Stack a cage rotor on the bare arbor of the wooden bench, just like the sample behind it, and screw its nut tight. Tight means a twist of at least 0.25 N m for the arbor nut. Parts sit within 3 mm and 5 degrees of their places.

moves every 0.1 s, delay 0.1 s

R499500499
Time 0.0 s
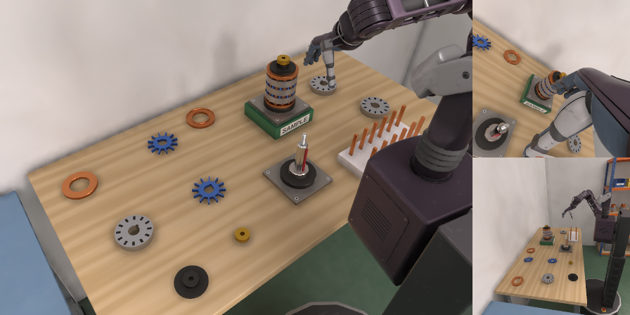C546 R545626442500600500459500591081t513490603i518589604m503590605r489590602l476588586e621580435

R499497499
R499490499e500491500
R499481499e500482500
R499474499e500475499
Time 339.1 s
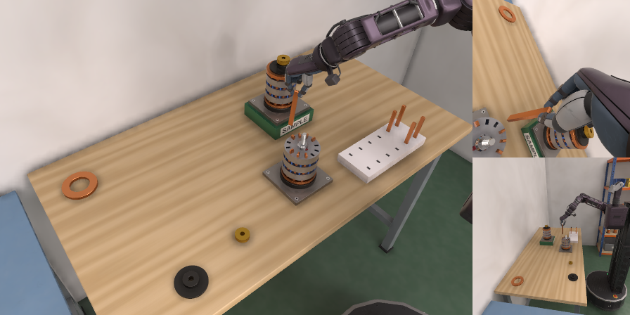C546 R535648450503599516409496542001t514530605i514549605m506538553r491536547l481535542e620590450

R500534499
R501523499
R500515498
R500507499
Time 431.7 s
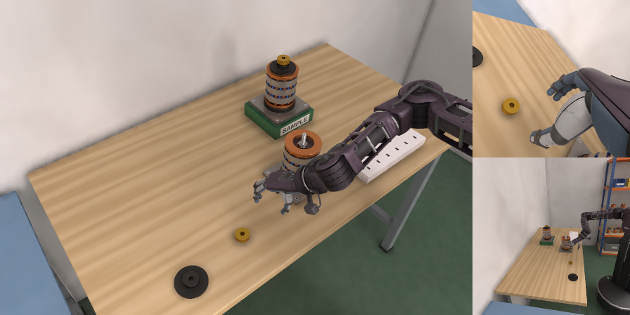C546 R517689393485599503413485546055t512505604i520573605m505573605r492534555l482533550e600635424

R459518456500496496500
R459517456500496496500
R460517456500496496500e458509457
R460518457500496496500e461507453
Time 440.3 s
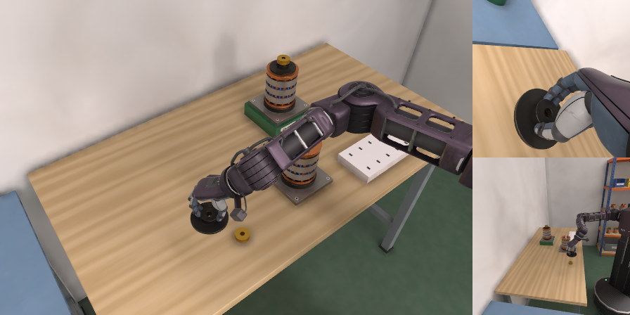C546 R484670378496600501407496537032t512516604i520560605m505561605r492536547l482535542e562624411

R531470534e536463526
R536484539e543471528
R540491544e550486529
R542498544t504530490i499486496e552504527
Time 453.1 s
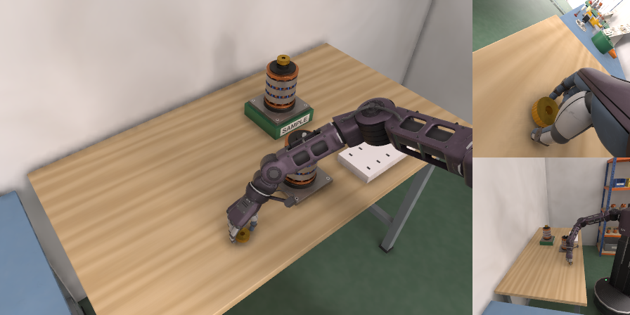C546 R502719394497600498421497438032t513508605i513569606m505537563r492534555l482532550e578644419

Rt500504500i500495500
Rt500504500i500495500
Rt500504500i500499500
Rt500504500
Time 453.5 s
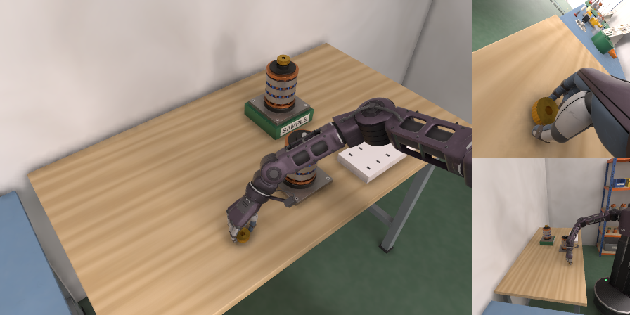C546 R502719394497600498421497438025t513513605i513564606m505537563r492534555l482532550e578644419

Rt499500500i500499500
Rt500506499i500492499m500500499
Rt500512498i501485497m500500497r500500497l501501498
Rt501516497i502482496
Rm500500497
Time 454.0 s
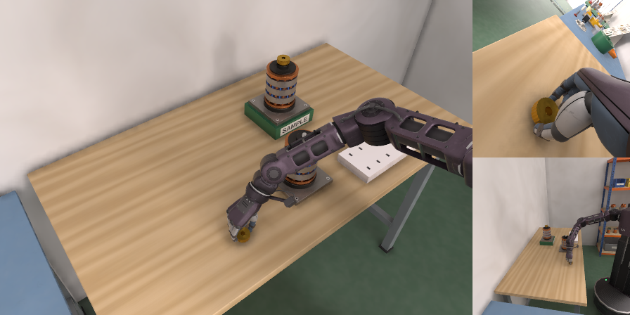C546 R502719394497600498421497438022t513515605i512562605m505537562r492534555l482533550e578644419

Rt501518496i502483496m500500497r500500498l500500498
Rr500500498
Rm500500497r500500498l500500498
hold
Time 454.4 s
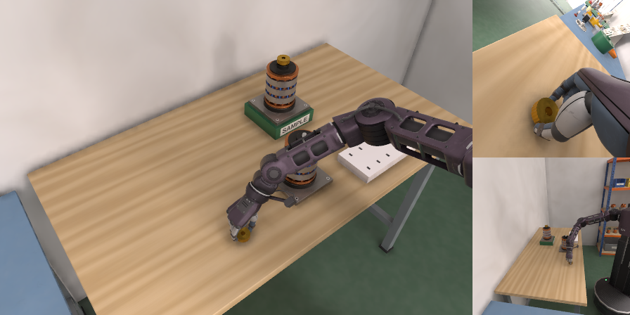C546 R502719394497600498421497438021t513516604i512561605m505537558r492534551l482533547e578644419

Rm500500497r499500498l500501498
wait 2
R500498499m500501498r500501498l500501498
R500497499
R500494499
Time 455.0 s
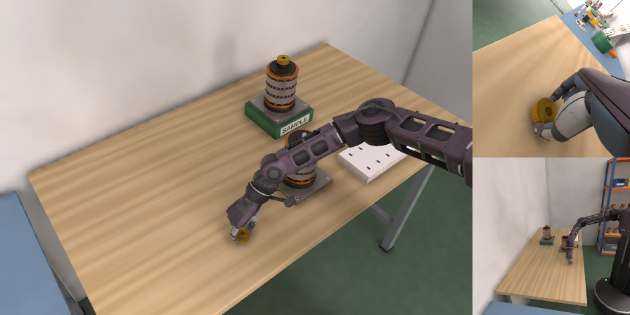C546 R502719394497600498421497438021t513516604i512562605m505537553r491535548l482535544e578644419

R501491499
R501484499
R501476500r500501499e504483507
R501467505
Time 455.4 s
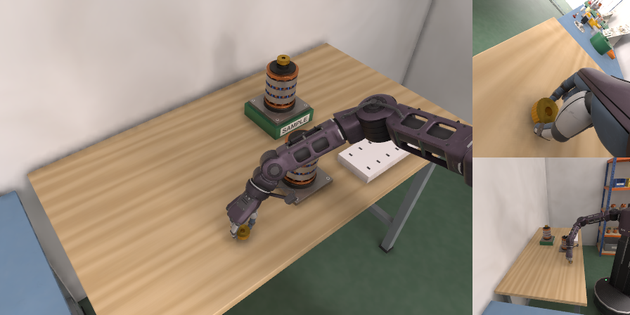C546 R502715394497600498421496438022t513516604i512562605m505538553r492535547l482535543e578642420

R500460512
R499456522
R498453530
R498451535
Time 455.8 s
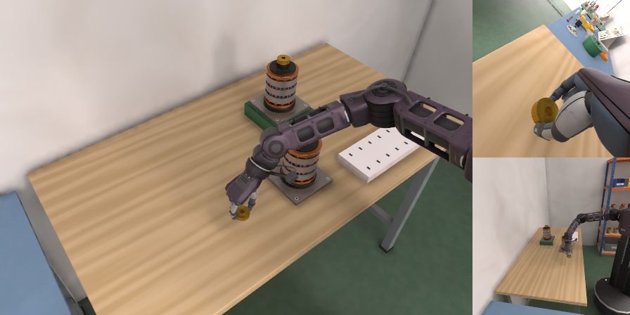C546 R501700401497600498421496438022t513516604i512562605m505538553r492536547l482535543e581635424

R498450536
R498450536500501500500e502482503
R498451536e498481501
R498450536e493480499
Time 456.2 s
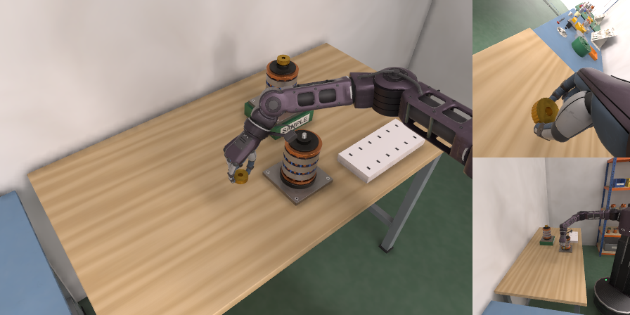C546 R500681415497600498421496439022t513516604i512562605m505538553r492536547l482535543e584628426

R499452535
R499459528
R499469521
R500483511
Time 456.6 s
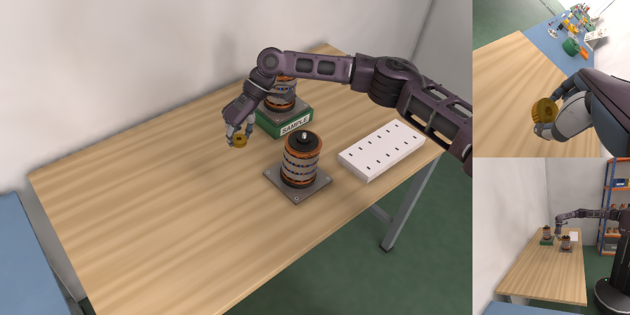C546 R499664428497600498421496439022t513516604i512562605m505538553r492536547l482535543e581622425

R500492503500500500500
R501498499
hold
hold
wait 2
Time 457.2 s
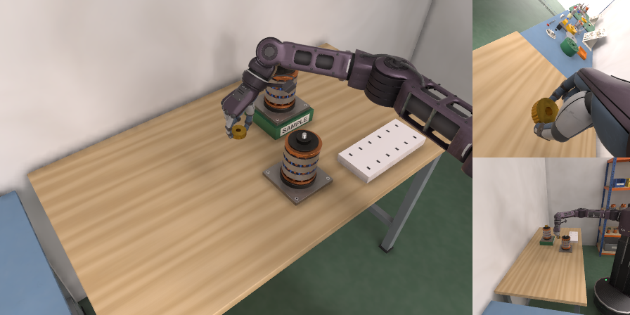C546 R499661430497600497421496439022t513516604i512562605m505538553r492536547l482535543e579620424

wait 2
B498501495
R501499498 B494505482
B487511464
B482516448
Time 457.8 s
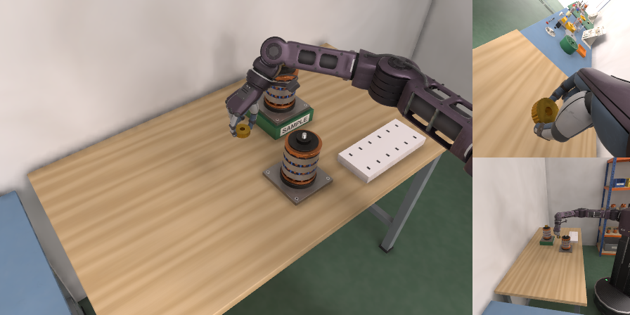C546 R503662433497600497419496441022t513516604i512562605m505538553r492536547l482535543e582620424

B478518438
B478519437
R500500499 B480517444
B486513458
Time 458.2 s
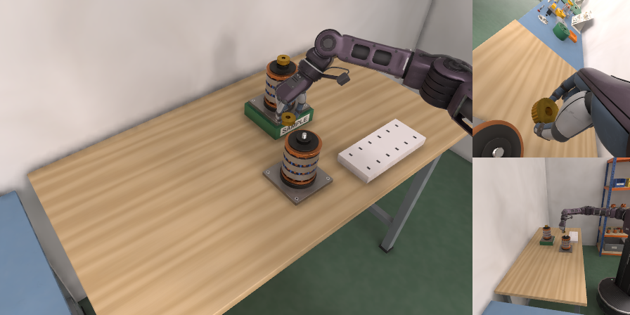C546 R534661443496600498410496456022t513516604i512562605m505538553r492536547l482535543e608620422

B492507476
hold
hold
hold
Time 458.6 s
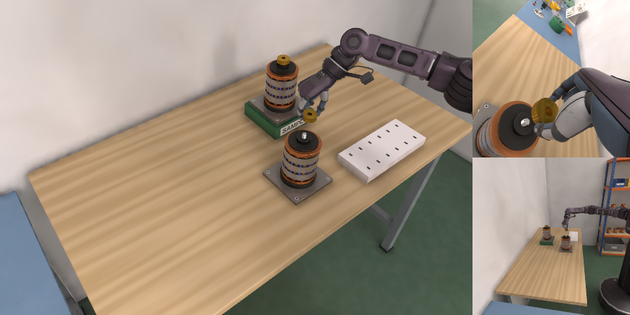C546 R544661446496600498408496462022t513516604i512562605m505538553r492536547l482535543e620620419

hold
hold
hold
Rt500517496
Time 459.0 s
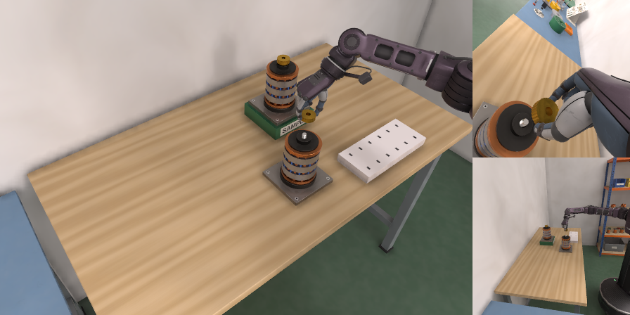C546 R544661446496600498408496461022t513516604i512562605m505538553r492536547l482535543e619620419

hold
hold
hold
R500505498
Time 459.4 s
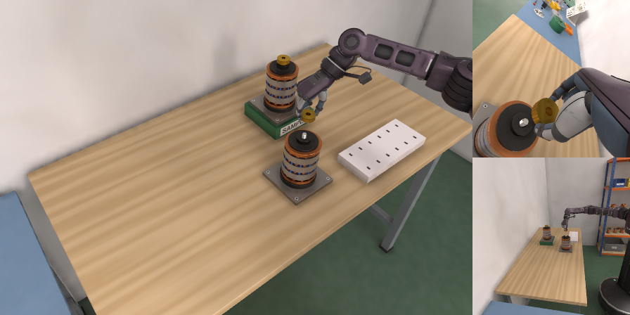C546 R544661446496600498408496461022t512516604i512562605m505538553r492536547l482535543e619620419

R500512497
R500519497
R500520498
R501516498
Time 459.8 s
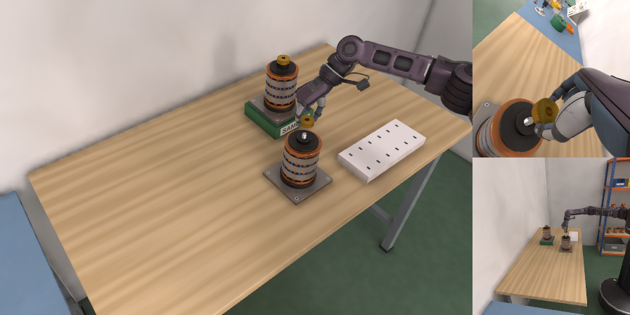C546 R544667446496600498408496461022t512516604i512562605m505538553r492536547l482535543e619622419

R501510498
R501504498
hold
hold
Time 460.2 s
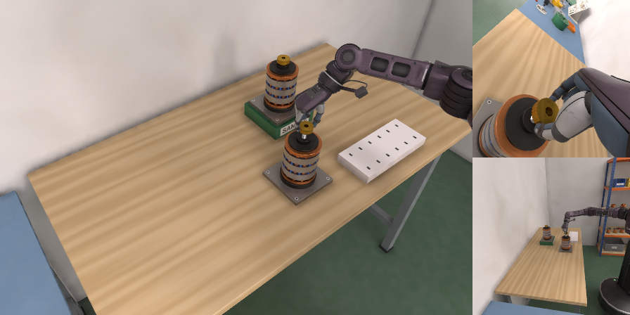C546 R544671446496600498408496461022t512516604i512562605m505538553r492536547l482535543e619625419

hold
hold
hold
R500498498
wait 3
R501499498
R501500498
R501502499
R501503499501500500500
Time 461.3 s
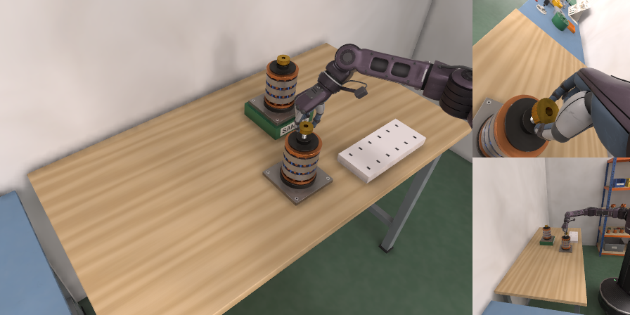C546 R543671446496600498408496461022t512516604i512562605m505538553r492536547l482535543e619625419

R501503498
R501502498
R501502498
R501502499
